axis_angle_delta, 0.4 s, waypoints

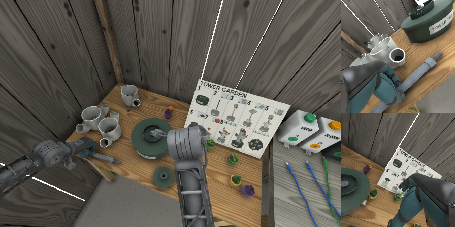R 479 -84 251, 0 0 -100, 100 0 0, 96, tips 15 -12 123, 21 106 124, 4 106 125, -13 107 122. L 291 325 17, 0 0 -100, -100 -10 0, 13, tips 16 -31 124, 20 -60 126, 3 -59 125, -12 -56 121. Base. Camera 202 -142 779, 54 28 -79, 52 -85 5

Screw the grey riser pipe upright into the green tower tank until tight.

left position: 0.1 0.0 1.0; rotation: -0.87 -0.23 0.44 0.6; gripper: 0.0; thumb: 0.2 -3.0 -1.3; index: 0.0 2.0 -0.8; middle: 0.1 0.8 -0.3; ring: 0.0 0.4 -0.2
base: 0.0 0.0 0.0
